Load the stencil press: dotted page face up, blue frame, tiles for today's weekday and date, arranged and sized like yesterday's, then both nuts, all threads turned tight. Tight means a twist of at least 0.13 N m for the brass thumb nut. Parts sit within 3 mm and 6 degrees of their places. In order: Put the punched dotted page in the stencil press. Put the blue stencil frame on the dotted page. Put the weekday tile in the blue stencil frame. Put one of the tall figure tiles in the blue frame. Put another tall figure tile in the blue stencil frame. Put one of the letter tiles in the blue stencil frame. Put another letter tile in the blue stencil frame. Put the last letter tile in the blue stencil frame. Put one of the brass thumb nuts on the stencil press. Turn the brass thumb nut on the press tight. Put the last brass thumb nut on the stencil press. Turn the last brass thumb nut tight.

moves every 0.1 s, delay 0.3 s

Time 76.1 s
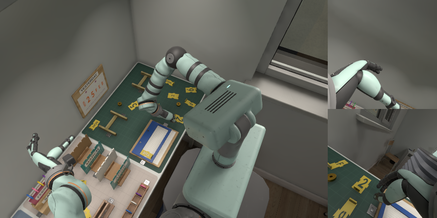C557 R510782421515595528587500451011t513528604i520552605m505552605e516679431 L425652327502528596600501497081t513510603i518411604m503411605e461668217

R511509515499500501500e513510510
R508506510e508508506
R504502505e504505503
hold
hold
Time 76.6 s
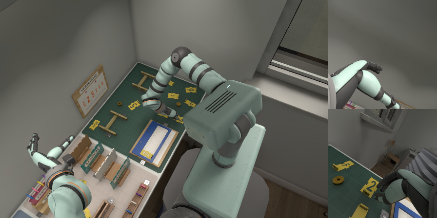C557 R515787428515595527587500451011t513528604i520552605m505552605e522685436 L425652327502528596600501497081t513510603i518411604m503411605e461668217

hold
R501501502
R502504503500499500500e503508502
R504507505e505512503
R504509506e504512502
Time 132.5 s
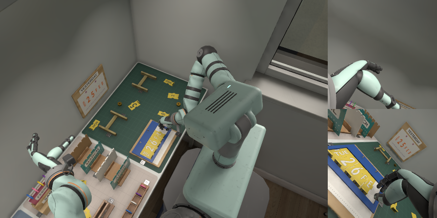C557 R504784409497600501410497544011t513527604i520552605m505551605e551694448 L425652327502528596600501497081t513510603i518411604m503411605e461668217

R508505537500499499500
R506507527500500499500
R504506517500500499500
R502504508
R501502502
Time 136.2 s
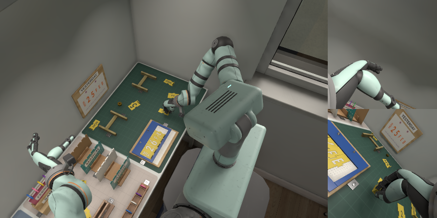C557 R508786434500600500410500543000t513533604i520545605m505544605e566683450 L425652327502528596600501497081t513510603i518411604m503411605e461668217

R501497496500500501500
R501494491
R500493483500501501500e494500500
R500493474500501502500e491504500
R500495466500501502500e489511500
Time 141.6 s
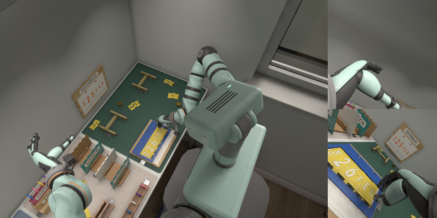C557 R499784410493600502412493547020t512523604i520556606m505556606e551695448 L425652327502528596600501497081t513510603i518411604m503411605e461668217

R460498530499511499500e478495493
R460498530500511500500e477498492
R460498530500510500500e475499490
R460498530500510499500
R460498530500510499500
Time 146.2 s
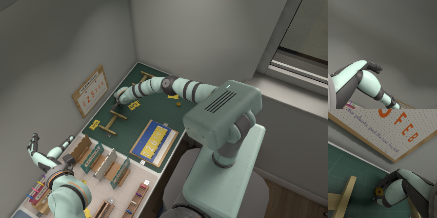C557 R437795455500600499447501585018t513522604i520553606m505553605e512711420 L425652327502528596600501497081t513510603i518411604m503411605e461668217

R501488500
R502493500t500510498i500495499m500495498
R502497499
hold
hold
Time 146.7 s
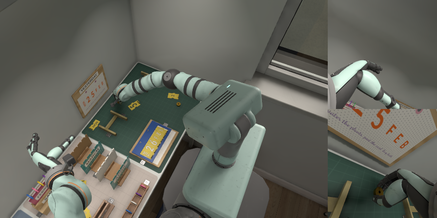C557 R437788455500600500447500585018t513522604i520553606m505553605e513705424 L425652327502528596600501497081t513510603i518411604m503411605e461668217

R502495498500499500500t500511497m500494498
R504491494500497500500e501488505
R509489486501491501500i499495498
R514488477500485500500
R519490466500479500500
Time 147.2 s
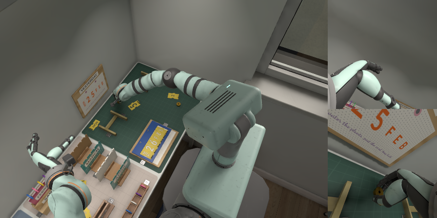C557 R437787455500600499447501585018t513522604i520552606m505553605e513704425 L425652327502528596600501497081t513510603i518411604m503411605e461668217

R524492457500474500500
R526496452500471500500
R526498452500470499500
R526499453499469499500e513493509
R524500456499468499500e509494506
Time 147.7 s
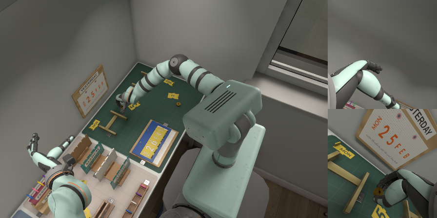C557 R445783440499600501423499563017t512522604i520552605m505553605e521692435 L425652327502528596600501497081t513510603i518411604m503411605e461668216

R520500462500467499500e506494504
R517499467500465499500e501492501
R515499473499463499500e496488498
R513499477500462499500e490485494
R512499479500462499500e483485489
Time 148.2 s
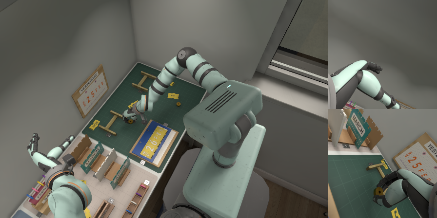C557 R457783417500600501401500515017t512522604i520552605m505553605e529688440 L425652327502528596600501497081t513510603i518411604m503411605e461668217

R511499479500462499500
R511499479500462499500
R511499479500462499500e480493484
R510501480500464499500e480498483
R510505482500468499500
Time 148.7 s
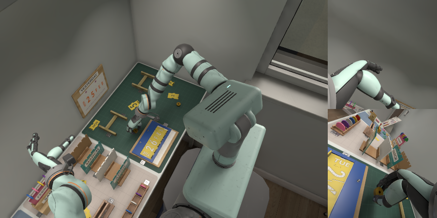C557 R465783403500600502415501447017t512522604i520552605m505553605e523681436 L425652327502528596600501497081t513510603i518411604m503411605e461668217

R508506486500475499500
R506507491500483499500
R503506495500491500500
R502503499
R501501500
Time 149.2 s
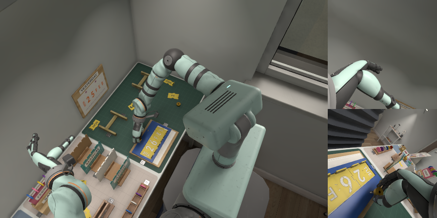C557 R470785392500600502465502406017t512522604i520552605m505553605e513680428 L425652327502528596600501497081t513510603i518411604m503411605e461668217

R501499500
hold
hold
hold
R501500501500500499500
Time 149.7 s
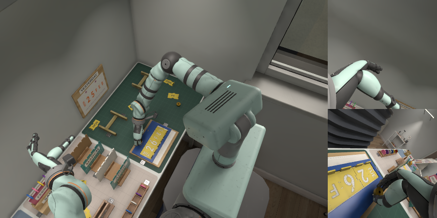C557 R471787391500600502477502403017t512522604i520552605m505553605e511682426 L425652327502528596600501497081t513510603i518411604m503411605e461668217

R502502501
R502503501500500499500
R502503500500500499500t502511497i499496499m500493497
R502503500
R501501500500501500500
R501500500500507500500
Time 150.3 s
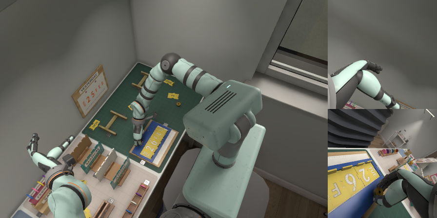C557 R471789391502600502476503403017t512522604i520552605m505553605e511683426 L425652327502528596600501497081t513510603i518411604m503411605e461668217

R502499500500515500500
R502499500500524500500
R501499501500530500500
R502499501500526500500
R502499501500519500500
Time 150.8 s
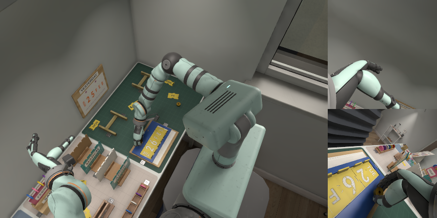C557 R471790391503600502461503408017t513522604i520552605m505552605e512684427 L425652326502528596600501497081t513510603i518411604m503411605e461668217

R502499500500511500500
hold
hold
Rt500508498i499497499m500495498
Rt500503500i500499500m500498500
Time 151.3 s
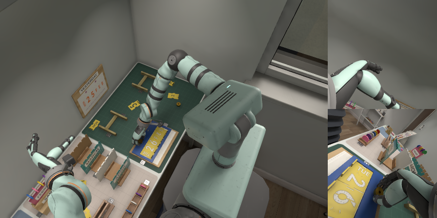C557 R471790391503600501431503428017t513523604i520552605m505553605e518686433 L425652326502528596600501497081t513510603i518411604m503411605e461668217

Rt500499500i500501500m500501500
Rt500499500i500501500m500501500
Rt501498500i500502500m500502500
Rt501498500i500503500m500502500
Rt500497500i500503500m500503500
Rt500499500
Ri500504500m500503500
Ri500503500
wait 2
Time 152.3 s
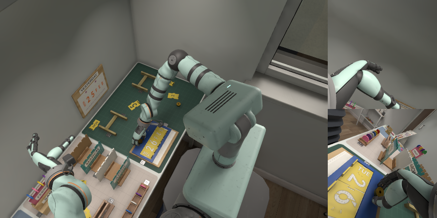C557 R471790391503600501431503428026t513519604i520557606m506558605e519686433 L425652327502528596600501497081t513510603i518411604m503411605e461668217

R500499500500500501500
R497498502500500502500
R496497503499500503500
R501498497
R507499490
R506499486500500501500t500502500
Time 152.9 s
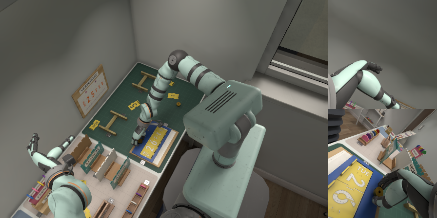C557 R470790391502600501431502428028t513519604i520559606m506559606e519686433 L425652327502528596600501497081t513510603i518411604m503411605e461668217

R501498485
R495499486
R489499490t500504500
R486498497t499505500
R486498504t497504499
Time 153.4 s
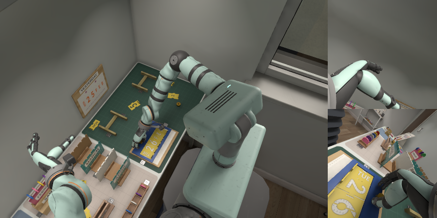C557 R471789386500600500431500428030t513517605i520559606m506559606e520688434 L425652327502528596600501497081t513510603i518411604m503411605e461668217

R490499511t495502499
R495500515
R502499516t496497500
R508499514t497495501
R513499509t499493501
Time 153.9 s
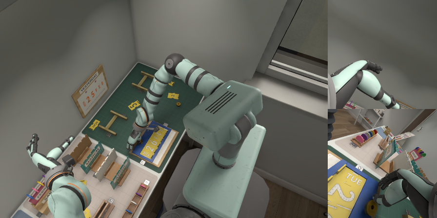C557 R465789385500600500431500428022t515524604i520559606m506559606e515688430 L425652326502528596600501497081t513510603i518411604m503411605e461668217

R516499503t500493501
R515499497t502494501
R512499491t504496501
R506499487t505498501
R501499486t505501500
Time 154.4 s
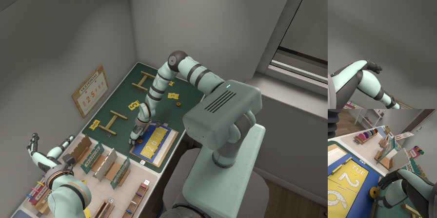C557 R468790391500600500431500428027t508520604i520559606m506559606e519687434 L425652327502528596600501497081t513510603i518411604m503411605e461668217

R495499488t504503500
R490499492t502505500
R487498497t500506499
R487498503t498506499
R490499510t494506499
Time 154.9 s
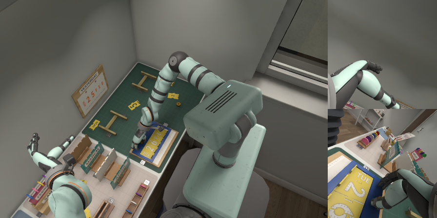C557 R470790385500600500431500428033t514514605i520559606m506559606e519689433 L425652327502528596600501497081t513510603i518411604m503411605e461668217

R494499515t492502500
R500500516t492497500
R507500515t493494501
R513500510t496492501
R516499504t499492501
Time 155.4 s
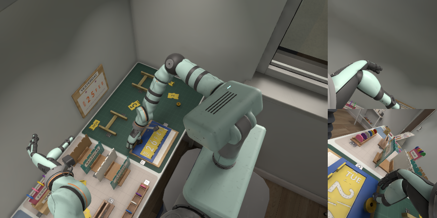C557 R464789387500600500431500428020t516526603i520559606m506559606e515688430 L425652326502528596600501497081t513510603i518411604m503411605e461668217

R515498498t502493501
R512499491t504495501
R507499487t505497501
R501499486t505500501
R495499488t505503500
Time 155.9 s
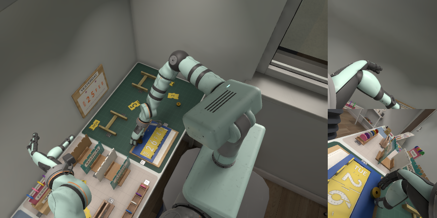C557 R470790391500600500431500428028t507518604i520559606m506559606e520688434 L425652327502528596600501497081t513510603i518411604m503411605e461668217

R490499492t503505500
R487498498t501507499
R487498503t498508499
R489499509t494508499
R493499515
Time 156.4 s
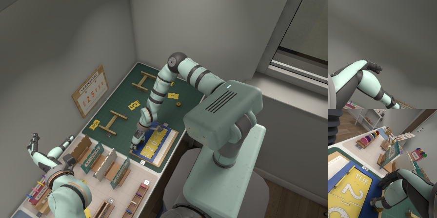C557 R469790384500600500431500428034t516513605i520559606m506559606e517689432 L425652327502528596600501497081t513510603i518411604m503411605e461668217

R500499517t491499500
R507499515t493495500
R513499510t495493501
R516499504t498492501
R515499498t501492502
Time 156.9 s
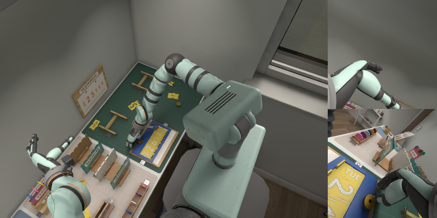C557 R464790388500600500431500428019t514527603i520559606m506559606e516688431 L425652326502528596600501497081t513510603i518411604m503411605e461668217

R513499492t504494501
R507499487t505497501
R501499486t506500500
R495499488t505503500
R490499491t504505500
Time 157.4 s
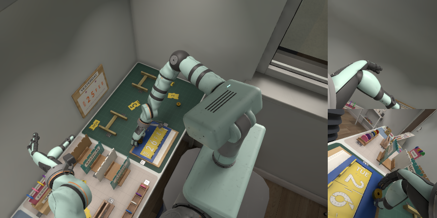C557 R470790390499600500431500428029t507518604i520559606m506559606e521688435 L425652327502528596600501497081t513510603i518411604m503411605e461668217

R487498496t501507500
R486498503t498508499
R488499510t495508499
R492499516
R498499518t491501500
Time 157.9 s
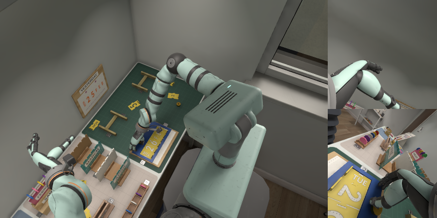C557 R468790384500600500431500428033t517514605i520559606m506559606e516689431 L425652327502528596600501497081t513510603i518411604m503411605e461668217

R506500517t491496500
R514500514t491492501
R518500510t490485503
R517499506t491477505
R516500500t501487505i500496500m500497500
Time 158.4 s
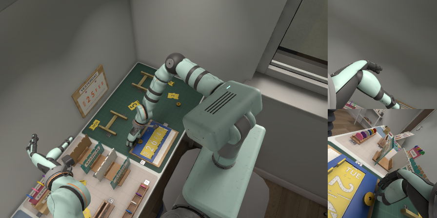C557 R465790389500600500431500428014t517533601i520559606m506559606e516688431 L424652326502528596600501497081t513510603i518411604m503411605e461668217

Rt507495504i500494500m500494500
R504501500t508500501i500494500
Ri500494500m500494500
R500499500t502507499i500497499m500497499
Rt501516496i499494498m500494497
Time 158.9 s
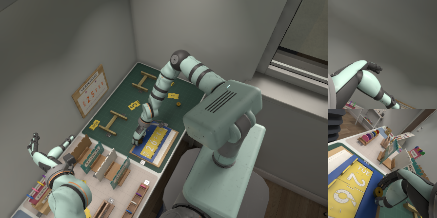C557 R471790391499600500431500428022t508522605i520556606m506557606e521688435 L425652327502528596600501497081t513510603i518411604m503411605e461668217

Rt501524493i498492497m499492496
Rt501520494i499494498m499493497
Rt501521493i499492498m499492497
Rt501522492i499491497m500490496
Rt500517494i499493497m500493497
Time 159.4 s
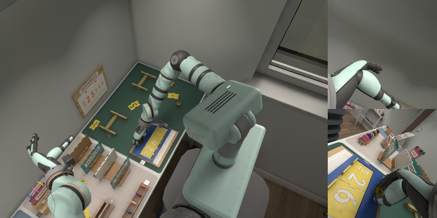C557 R471790391500600500431500428017t512524605i520553605m506554605e521688435 L425652326502528596600501497081t513510603i518411604m503411605e461668217

Rt500519494m500492497
R500499500500502500500t500521492i498492497m499491496
R500499500500510500500t501523491i498491497m499490496
R500499500500520500500t501523491
R500499500500532500500m500490496e522523512
R500499501500542500500
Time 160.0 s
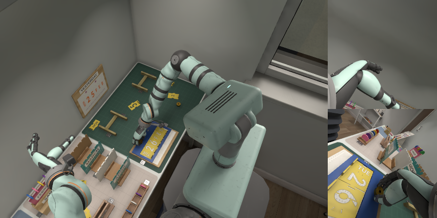C557 R471791391500600500428500430016t511524605i520553605m505554605e521689435 L425652327502528596600501497081t513510603i518411604m503411605e461668217

R500499501500546501500e521536505
R500499502501547501500
R500499502501547501500t509521493m499489495
R501499501500545501500t510517495i498493498m499491497e496531487
R502498501500537501500t512519494i498492497m499490496
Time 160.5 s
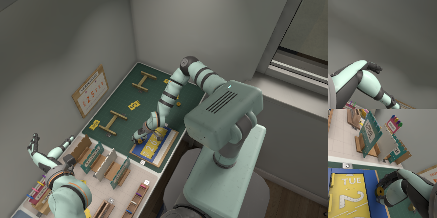C557 R471791391500600500400500493014t504526603i521552605m505555605e532702440 L425652326502528596600501497081t513510603i518411604m503411605e461668217

R502498500501526500500t513519494i497491497
R502498500501514500500t514519494i497490497
Ri496489496
hold
R500498498500500500500t514517494i497487496m500495498
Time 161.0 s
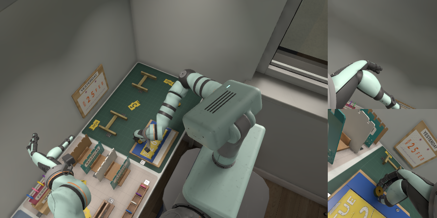C557 R471791392500600500418500557010t503529603i521553605m505551604e531717434 L425652327502528596600501497081t513510603i518411604m503411605e461668217

R501498499
hold
hold
hold
Rt512515495i498488496m500497499
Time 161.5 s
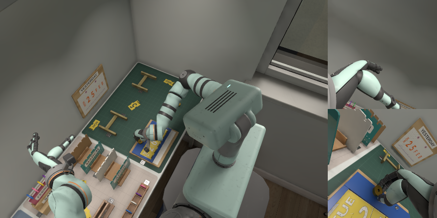C557 R472791392500600500419500558009t505530603i520554605m505549604e532718434 L425652327502528596600501497081t513510603i518411604m503411605e461668217

R500498498t505506499i499495499m500499500
R500498497t500499500i500501500m500501500
Rt500499500i500501500
R500499497t501498500i500502500m500502500
Rt502498500i500502500m500502500
Rt502495500i500504500m500504500
Rt507490501i500506500m500509501
Rt509489501i500503499m501510500
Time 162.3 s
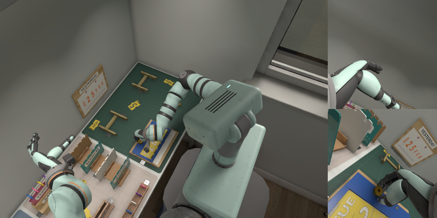C557 R471791392500600500419500559013t503528603i520556606m505551604e531718434 L425652327502528596600501497081t513510603i518411604m503411605e461668217

Rt508493501m501507501
Rt503499501m501501501
R501498501
Rm500498500
Rt500501500
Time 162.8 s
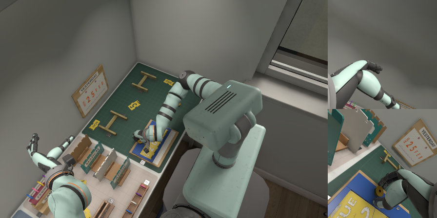C557 R471791391500600500419500558032t512517604i520561605m505562605e531718434 L425652326502528596600501497081t513510603i518411604m503411605e461668217

hold
R501497500
R501494500
R503490502500499500500
R506486505500496500500t500498500i500502501m500502500
R511486512500490500500t500497500
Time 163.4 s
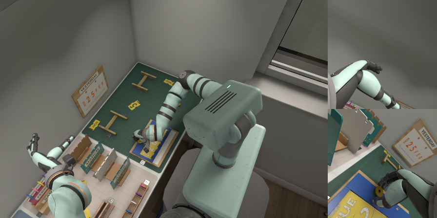C557 R471790391500600500419500558030t512518605i520560605m506561605e531718434 L425652327502528596600501497081t513510603i518411604m503411605e461668217

R518487520500484500500i500502500m500502500
R525491529500478500500e535468525
R531496536500473500500e544463525
R533498538499470500500e547463519
R534499539499469499500e544463513
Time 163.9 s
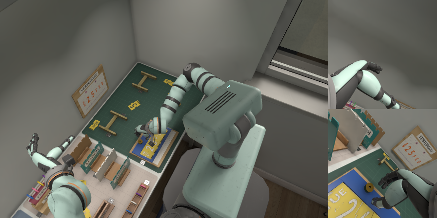C557 R476784397500600500411500546034t512516605i520562606m506562605e538710441 L425652326502528596600501497081t513510603i518411604m503411605e461668217

R535499540500469499500e535465507
R534499540500469500500e524466503
R533499539500469500500
R533499540500469500500
R534499541500469499500
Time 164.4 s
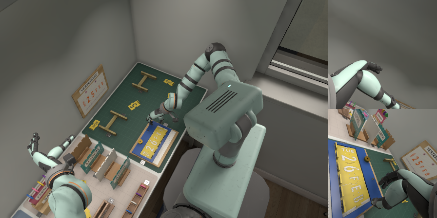C557 R493783417500600500400500491035t512515605i520563605m506563605e562690450 L425652327502528596600501497081t513510603i518411604m503411605e461668217

R534499540500469499500
R532501538500471499500e503504500 Le500500500
R531504536500473499500e503514501
R526507529501478499500e499514501
R518508520501484499500
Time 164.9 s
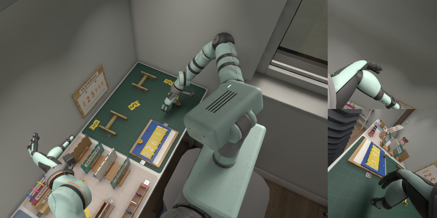C557 R512783439499600500423499436035t512515605i520563605m506563605e566678450 L425652327502528596600501497081t513510603i518411604m503411605e461668217

R510507512500490499500
R504504505
R501502501501499500500
hold
hold
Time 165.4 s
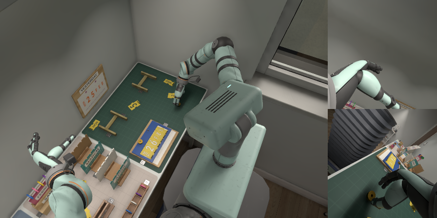C557 R524787453499600499452499412035t512515605i520563605m506563605e566684450 L425652327502528596600501497081t513510603i518411604m503411605e461668217

hold
R501502499
R500506498
R500510498499500499500
R501513499
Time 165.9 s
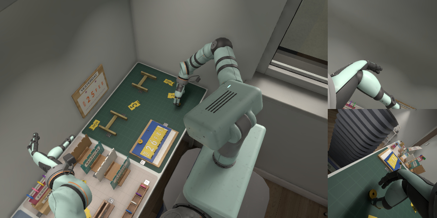C557 R524788454499600500452500412035t512515605i520563605m506563605e566685450 L425652327502528596600501497081t513510603i518411604m503411605e461668217

R501510500
R500505499
R500501499
hold
hold
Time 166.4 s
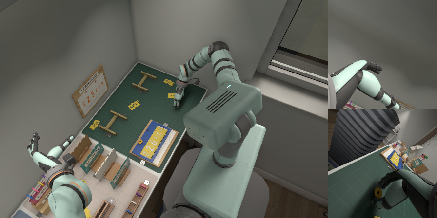C557 R524794453501600499453499412035t512515605i520563605m506563605e563690450 L425652327502528596600501497081t513510603i518411604m503411605e461668217

Rt500504500i500498500m500497500
Rt500506500i500496500m500495500
Ri500496500m500495500
Rt500505500i500496500m500495500
Rt500505500i500496500m500495500
Rt500505500i500496500m500495500
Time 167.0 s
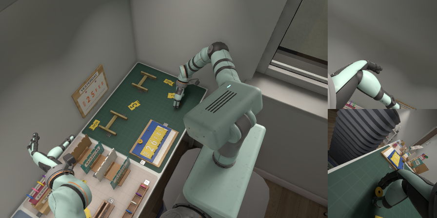C557 R524795453500600499452500412028t512519605i520560605m506559605e563691450 L425652327502528596600501497081t513510603i518411604m503411605e461668217

Rt500500499i500496500m500495500
Ri500496500m500500499
Rt500504499i500500499m500498499
Rt501510499i500500499m500497499
Rt501513497i499498499m499495498
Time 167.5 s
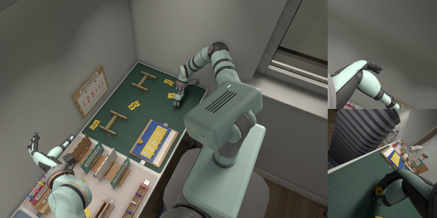C557 R524795453500600499452500412020t512522605i520555605m506554606e563691450 L425652327502528596600501497081t513510603i518411604m503411605e461668217

Rt501509498m499496499
Rm500495498
Rt500507498i500496499
Rm500495498
R501496499t500508498
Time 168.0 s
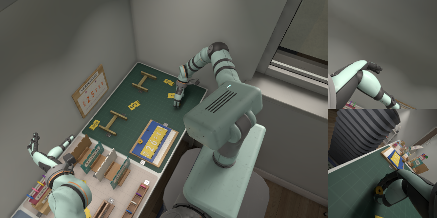C557 R524795453500600499452500412018t513525604i520556605m505555605e563691450 L425652327502528596600501497081t513510603i518411604m503411605e461668217

R501494499
R500488499t500509498i499496499
R500483500
R501485499m500495498
R501488499
